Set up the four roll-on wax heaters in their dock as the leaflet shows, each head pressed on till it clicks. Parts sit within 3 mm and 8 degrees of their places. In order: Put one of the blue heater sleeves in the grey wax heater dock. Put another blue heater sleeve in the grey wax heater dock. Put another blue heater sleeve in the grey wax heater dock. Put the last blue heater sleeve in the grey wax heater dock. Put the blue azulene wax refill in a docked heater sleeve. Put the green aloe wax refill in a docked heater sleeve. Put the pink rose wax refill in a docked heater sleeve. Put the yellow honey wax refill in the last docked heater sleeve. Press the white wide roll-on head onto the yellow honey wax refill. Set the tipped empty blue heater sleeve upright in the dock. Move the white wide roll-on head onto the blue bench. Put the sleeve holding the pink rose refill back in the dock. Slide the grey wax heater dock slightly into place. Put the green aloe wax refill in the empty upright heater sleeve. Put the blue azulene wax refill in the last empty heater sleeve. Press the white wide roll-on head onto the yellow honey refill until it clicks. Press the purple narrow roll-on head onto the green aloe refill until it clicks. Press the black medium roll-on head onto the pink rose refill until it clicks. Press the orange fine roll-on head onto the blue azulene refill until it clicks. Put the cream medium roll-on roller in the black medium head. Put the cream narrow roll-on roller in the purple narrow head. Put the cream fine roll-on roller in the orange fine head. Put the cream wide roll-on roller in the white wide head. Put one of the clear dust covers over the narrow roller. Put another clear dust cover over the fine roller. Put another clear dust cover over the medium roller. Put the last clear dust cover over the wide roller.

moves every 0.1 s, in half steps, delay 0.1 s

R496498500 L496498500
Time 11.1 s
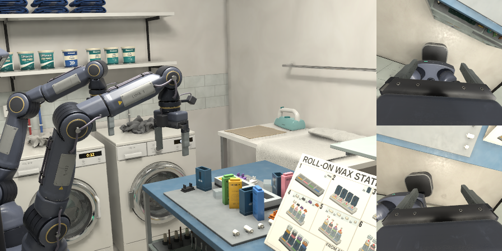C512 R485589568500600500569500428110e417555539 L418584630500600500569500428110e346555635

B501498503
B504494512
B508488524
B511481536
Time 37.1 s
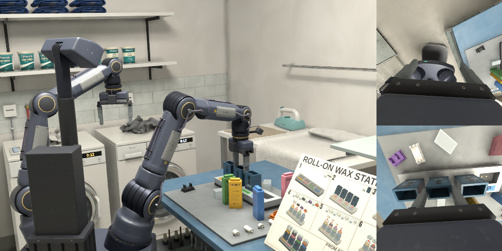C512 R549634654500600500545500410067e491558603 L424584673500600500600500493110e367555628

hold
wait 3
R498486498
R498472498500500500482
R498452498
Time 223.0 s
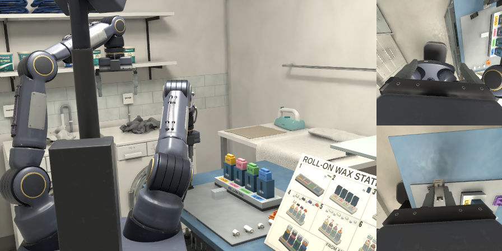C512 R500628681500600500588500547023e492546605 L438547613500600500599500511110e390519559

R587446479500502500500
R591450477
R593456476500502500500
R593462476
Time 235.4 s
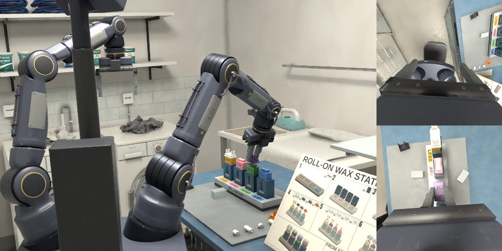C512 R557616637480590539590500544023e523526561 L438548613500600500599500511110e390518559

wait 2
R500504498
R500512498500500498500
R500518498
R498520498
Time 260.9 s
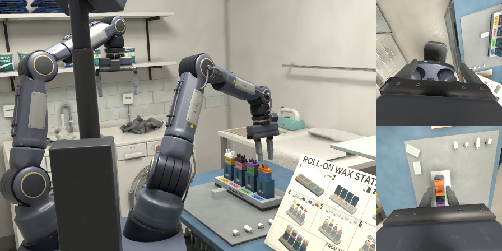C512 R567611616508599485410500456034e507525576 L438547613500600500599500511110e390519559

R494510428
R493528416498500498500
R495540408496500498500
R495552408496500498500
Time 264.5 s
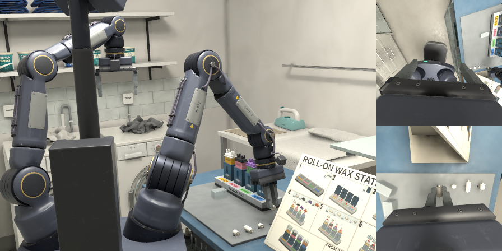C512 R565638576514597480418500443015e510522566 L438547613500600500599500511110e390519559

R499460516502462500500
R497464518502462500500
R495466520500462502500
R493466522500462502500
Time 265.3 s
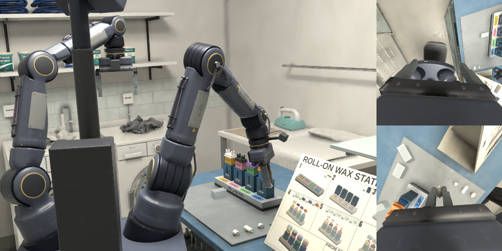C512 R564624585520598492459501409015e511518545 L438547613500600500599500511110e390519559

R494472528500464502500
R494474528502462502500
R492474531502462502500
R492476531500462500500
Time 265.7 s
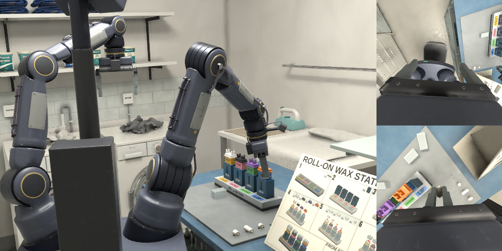C512 R563618592520598498487501401015e512518541 L439548613500600500599500511110e390519559

R492476531500464500500
R490478531500464502500
R490478533500462502500
R490478533500462502500
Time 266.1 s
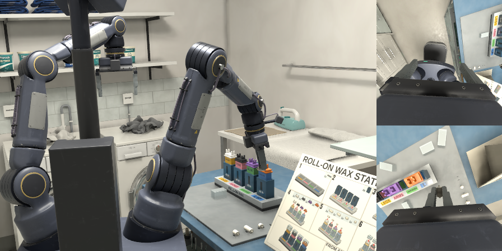C512 R561614599519598503515501401015e512518540 L438547613500600500599500511110e390519559

R490478533500462502500
R490480533500462502500
R490482535500462500500
R490482535500462500500
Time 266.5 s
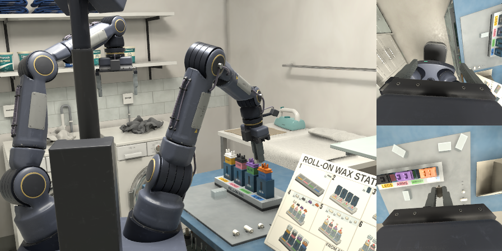C512 R560610607516598508542501409015e512518542 L438547613500600500599500511110e390519559

R490482535500462502500
R490484533500464502500
R490484535500462500500
R490484535498460500500
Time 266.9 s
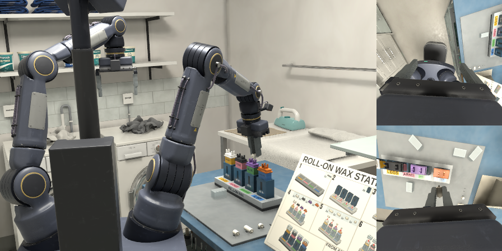C512 R558606616512599512569501428015e510518549 L438547613500600500599500511110e390519559

R490486535498462500500
R490488537500462500500
R490488535500462500500
R490490535498462500500
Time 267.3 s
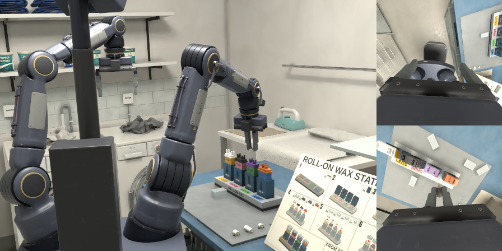C512 R556604624508599514587500451015e509518556 L438547613500600500599500511110e390519559

R488490535498462500500
R488492535500462500500
R490492535500462500500
R490492537498462500500
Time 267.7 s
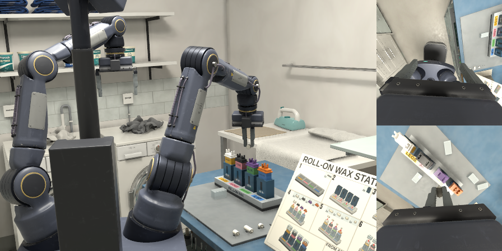C512 R554602633503599514597500478015e509520563 L438547613500600500599500511110e390519559

R490494537498464500500
R488496537500462500500
R490498535500462500500
R490500533498464500500
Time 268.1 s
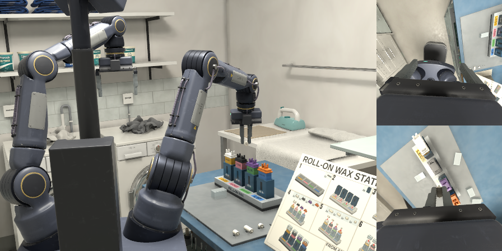C512 R552602641499599513600500506015e509523570 L438547613500600500599500511110e390519559

R490504535498464498500
R490506529500470500500
R491506523500476500500
R493506518500480498500
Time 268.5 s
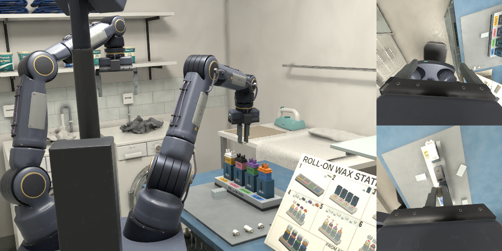C512 R550603648496599512596500529015e510527577 L438547613500600500599500511110e390519559

R493512520500480498500
R493526522500480500500
R493542524500482500500
R495540516
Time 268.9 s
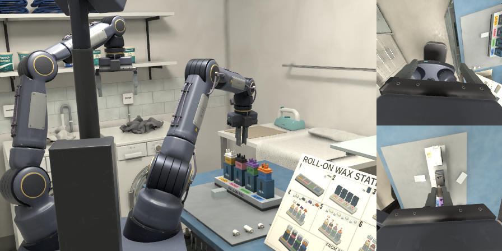C512 R549608652495599511591500541015e511529581 L438547613500600500599500511110e390519559

R496524504500496500500
R498510496
hold
hold
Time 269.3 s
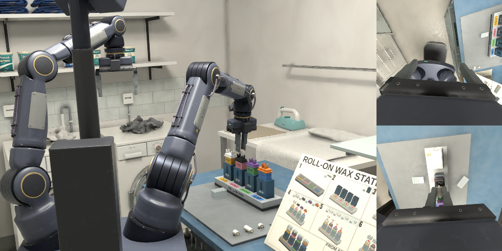C512 R549613654495599510590500545015e512532584 L438547613500600500599500511110e390519559

R498496498
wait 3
R496502500
R496504502500502498500
R496506502
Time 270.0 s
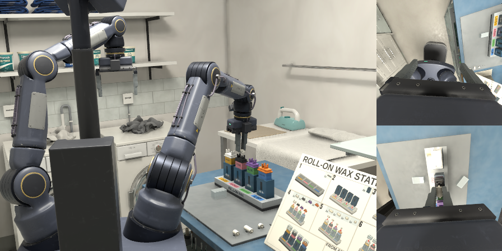C512 R549613654495599510590500544015e512532585 L438547613500600500599500511110e390519559

R496506502
R496506502
R496504502502500500500
R498502498510500503500e502496494
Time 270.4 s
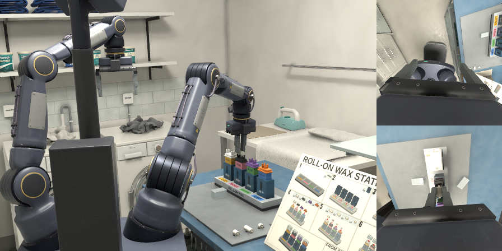C512 R548615655496599510590500544015e511532585 L438547613500600500599500511110e390519559

R498500496516500507500
R500498496512500507500
R500498496
hold
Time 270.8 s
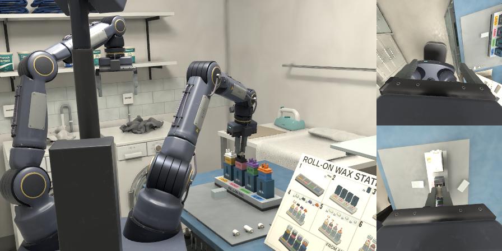C512 R549616655491598518590500544015e513531583 L438547613500600500599500511110e390519559

hold
hold
hold
R498500498504500502500
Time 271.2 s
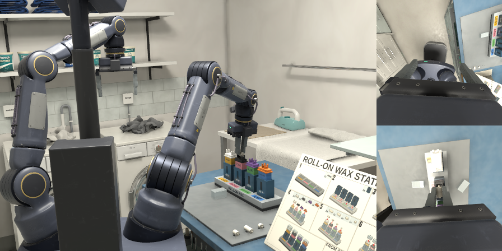C512 R548616655491598518590500544015e513531583 L438547613500600500599500511110e390519559

R498504498508500502511
R500502498506500502500
hold
hold
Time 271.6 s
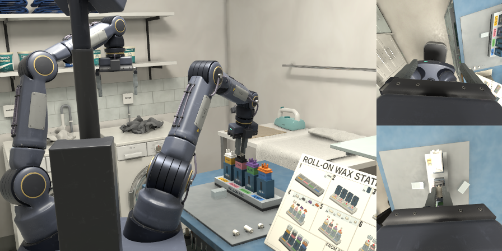C512 R548616655490597522590500544025e514531582 L438547613500600500599500511110e390519559

hold
hold
hold
hold
R498486498
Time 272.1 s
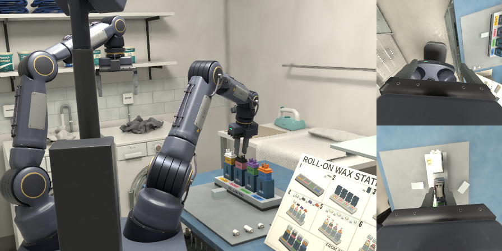C512 R548616655490597522590500544026e513531582 L438547613500600500599500511110e390519559

R498474496
R498466494
R497464488
R492472468
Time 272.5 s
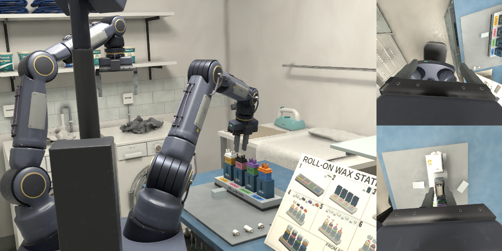C512 R548611655490597522590500544026e513529579 L438547613500600500599500511110e390519559

R487484445
R483496417496498498500
R482506397494498496500
R480512393494500496500
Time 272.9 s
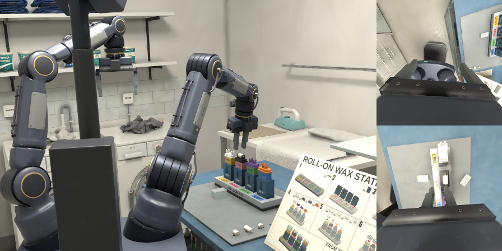C512 R546609644490597520590500544026e512524570 L438547613500600500599500511110e390519559

R480518391492500496500
R480522393492500496500
R480524393492500496500
R480528391492500496500
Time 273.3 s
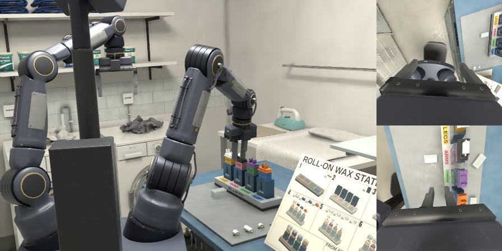C512 R543613621493599516590499544026e512519551 L438547613500600500599500511110e390519559

R480530395492500498500
R482532397492500498500
R482534395492500496500
R480538399492500496500
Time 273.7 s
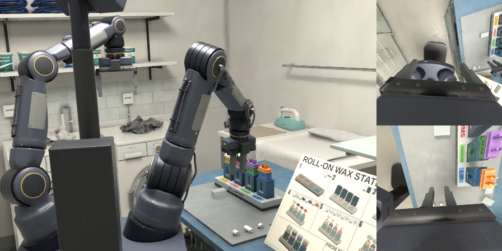C512 R539621595495599510590500544026e511518530 L439548613500600500599500511110e390519559

R480542397492500496500
R482546401492500496500
R482552407492500496500
R483562415492500496500
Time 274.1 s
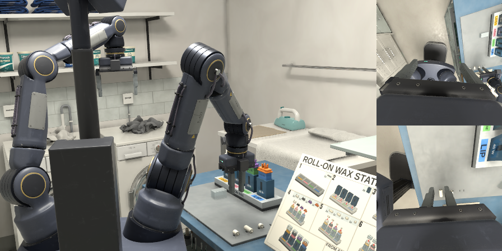C512 R535631574498600504590500544026e508518521 L438547613500600500599500511110e390519559

R486566425494500496500
R489566447496500498500
R492558470
R497544486
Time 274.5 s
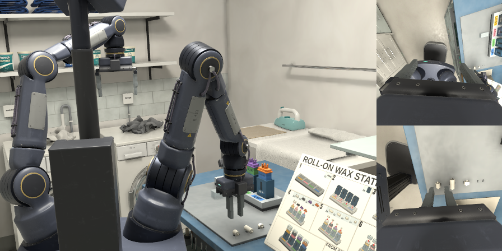C512 R532644561500600501590500544026e509517528 L438547613500600500599500511110e390519559

R500526494
R500512498
R500502498
hold
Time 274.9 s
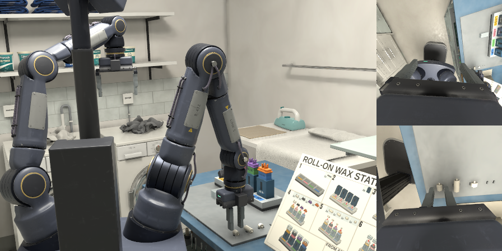C512 R532651559500600500590500544026e512518543 L438547613500600500599500511110e390519559

hold
hold
R498506500
R498514500
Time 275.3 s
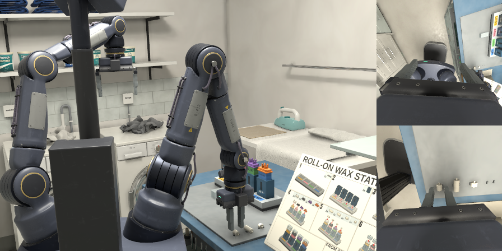C512 R532651559500600500590500544026e512518545 L438547613500600500599500511110e390519559

R500518498500500498500
R500516498500498498487
hold
R498502498500500500500
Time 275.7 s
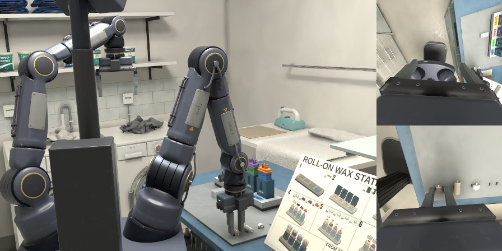C512 R533654559500600500589500545025e514520552 L438548613500600500599500511110e390519559

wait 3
R498500498500500500497
hold
hold
R500486500e487492489
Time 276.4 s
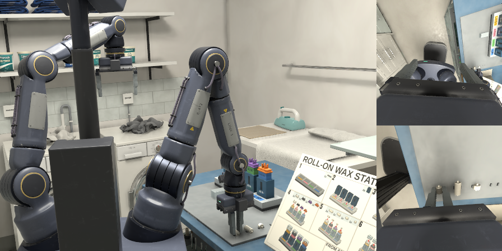C512 R533655559500600500589500545015e515520552 L438547613500600500599500511110e390519559

R500474502
R499464510502500502500
R501458514e497494384
R505454516
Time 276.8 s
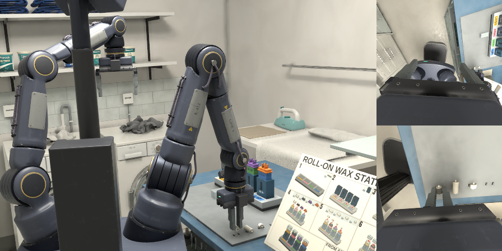C512 R533649561499600501589500545015e512518536 L438548613500600500599500511110e390519559

R514442531502500500500
R519430555504500500500
R522428573506502502500
R525432583506502504500
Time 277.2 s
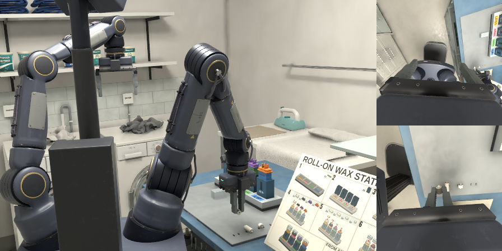C512 R536636570499600503589499545015e512519522 L438547613500600500599500511110e390519559

R527438589506500504500
R527444591506500504500
R528450593506500504500
R528454595506500502500
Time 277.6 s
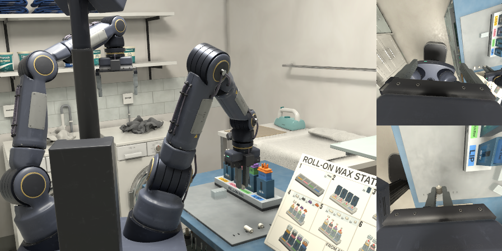C512 R543623589497600507590500544015e513518532 L439547613500600500599500511110e390519559

R530456596508500502500
R530460596508500504500
R532466596506500504500
R532468598506500502500
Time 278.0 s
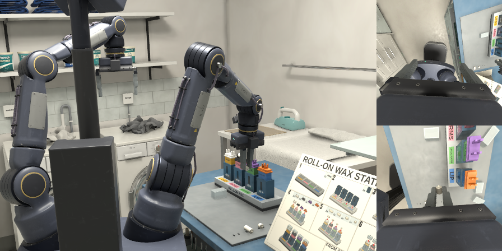C512 R549614611494599511590500544015e510518553 L438547613500600500599500511110e390519559

R530476592506500502500
R529480586506502502500
R522494569
R515506547
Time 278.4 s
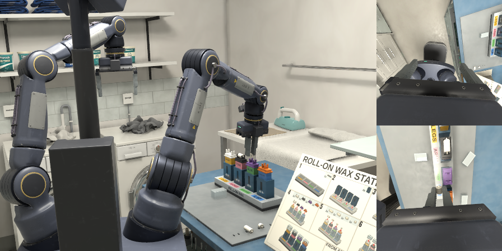C512 R556610631493599514590500544015e510523571 L438547613500600500599500511110e390519559

R508512528502500500500
R502516508
R500512498
hold
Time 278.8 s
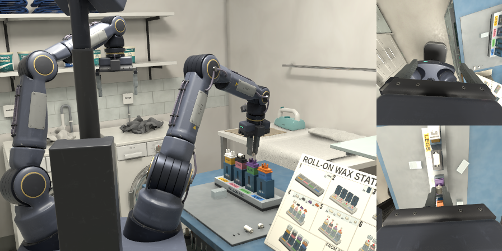C512 R558613636492599515590500544015e511526576 L438547613500600500599500511110e390519559

R498498498
hold
hold
R498500496
R500504494502500500500
